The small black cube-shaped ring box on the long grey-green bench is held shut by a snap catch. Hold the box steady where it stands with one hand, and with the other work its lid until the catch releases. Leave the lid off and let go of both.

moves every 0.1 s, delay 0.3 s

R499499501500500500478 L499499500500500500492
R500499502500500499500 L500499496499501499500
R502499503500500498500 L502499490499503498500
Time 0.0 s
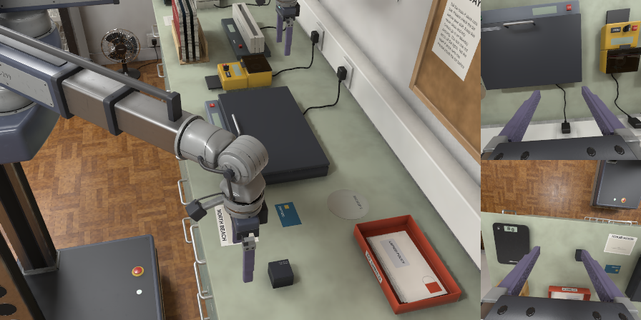C541 R502682387500600500479500598080e481619401 L537682595500600500479500598080e512619590

R505498505501500496500 L504499482498505496500
R507498507502500494500 L505498474497507495500
R509497509502500492500 L506498465496509493500
R511496512502500490500 L508497456495511492500
R512495513502500489500 L508496451494513491500
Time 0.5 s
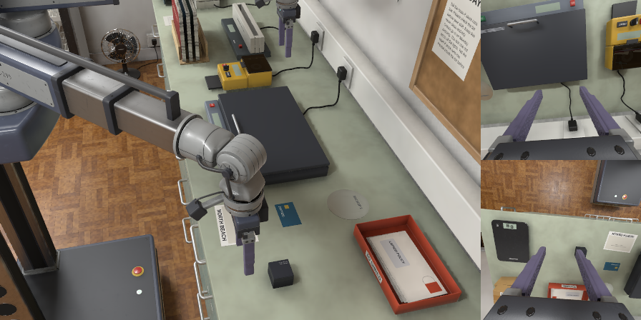C541 R503682388504600501479500598058e480619401 L538682589504600498484503599072e512619587

R512495513502500489500 L508495449493513491500
R512493513502500489500 L507494448493513491500
R511492513503500489500 L506493448494513491500
R511491513503500489500 L504492448494513490500
R511490512502500489500 L503491447494513490500
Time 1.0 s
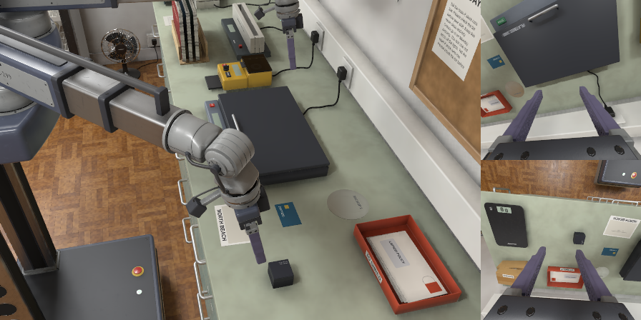C541 R509681393520598504479500598058e476619405 L542681568515598488504512599072e507619573

R511490513502500489500 L502491447494512491500
R511489513502500488500 L502490446494513491500
R510488513503500488500 L500489446493513491500
R509487512503500489500 L499488446493513491500
R509486512502500489500 L498487445494513491500
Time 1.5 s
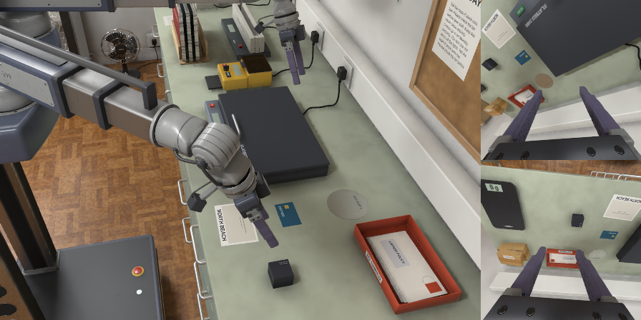C541 R515677400539592508479500598058e470619409 L545677540526593473529519594072e503619557

R509485513502500489500 L497487445494513491500
R508484513502500489500 L495486445494513491500
R507483512503500489500 L493485446493513491500
R507482512503499488500 L492484446493513490500
R507481512502499488500 L491484447494512490500
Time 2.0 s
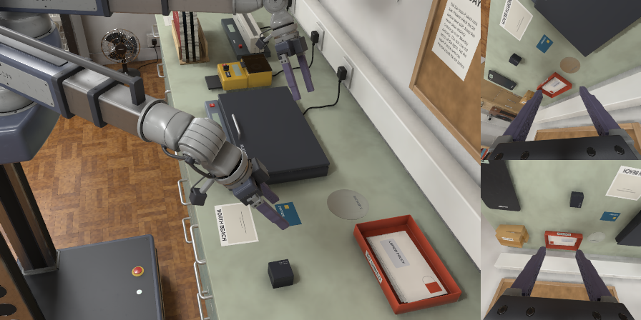C541 R521670406558581512479500598058e465619412 L544672508533583455556522580072e499619541

R506481512502500489500 L489485447494513491500
R505481512502500489500 L488484447494513491500
R504480512503500489500 L488483448493513491500
R503479512503500489500 L486483448493513491500
R503478511502500489500 L485483450494513491500
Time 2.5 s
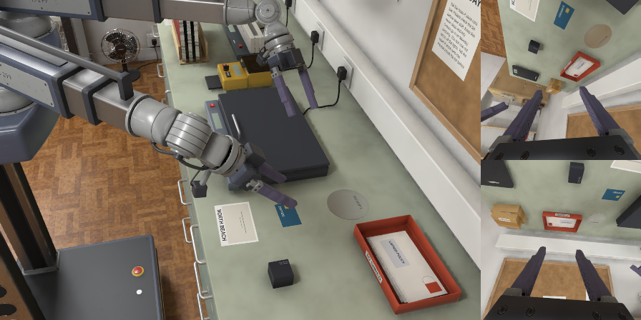C541 R524663412571569516479500598058e459619416 L540665482533573440574519564072e495619525

R502477511502500489500 L483483450494513491500
R501477511502500489500 L482483451494513491500
R500477511503500489500 L481483451494512491500
R500478510502500489500 L481484455494512492500
R500480509502500491500 L483486463495510493500
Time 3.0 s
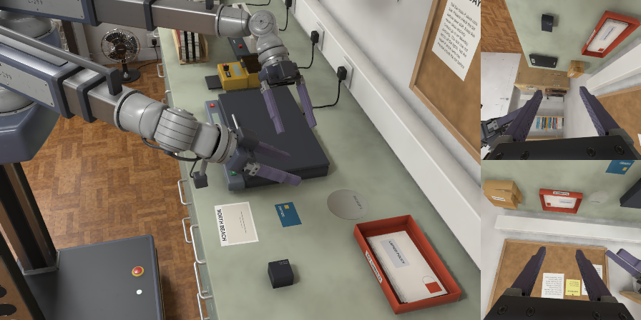C541 R526652418584551518479500598058e454619420 L532657452527559424591511541072e491619510

R499484507502500493500 L487489473496508494500
R499488506501499495500 L490491480497506496500
R499492504500500497500 L494494489498503498500
L497496496
hold
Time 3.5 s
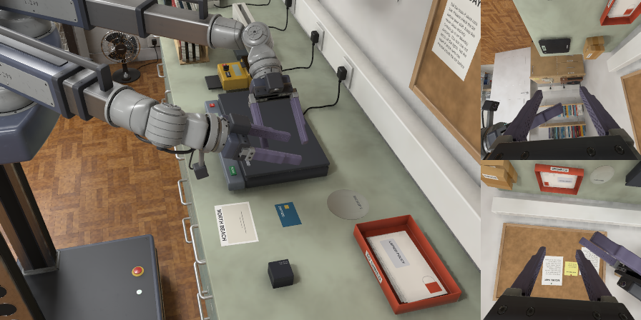C541 R526643422591537520479500598058e449619423 L524651432520549415597501524072e488619496

hold
L499498502500501500500
hold
L500499501500500500500
R499498502
hold
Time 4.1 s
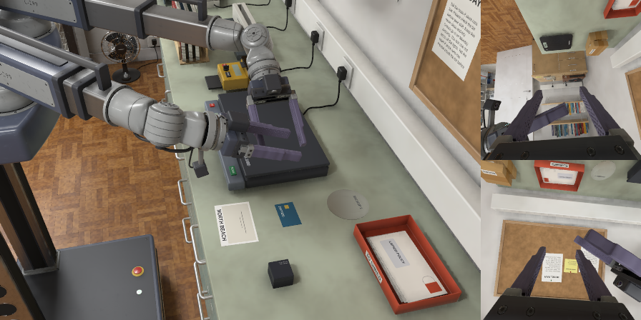C541 R526641422592535520479500598058e448619424 L522650430519548414598500522072e488619494

hold
R500498502500499500500
R500499502
R500502501500500500500e500504500 L499502501e500504500
R499506501e499508501 L499507501e500508500
R499511501e499513501 L499511501e500513500
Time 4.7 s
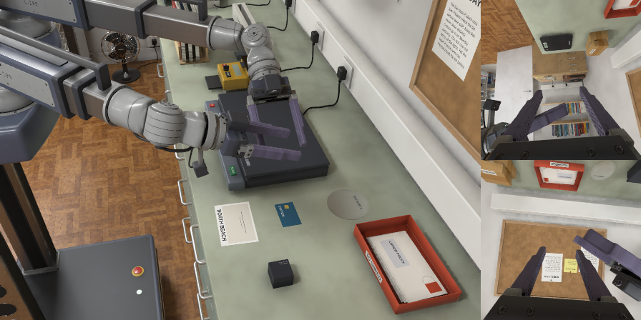C541 R526641422592534520478500598058e448619424 L523650430519548414598500522072e488619494

R499515501e500516500 L500514501e500516500
R500518501e500519500 L500518502e500519500
R500521502e500521500 L500522502e500521500
R500525502e501523500 L499525501e500523499
R499528501e501523500 L499528501e500523498
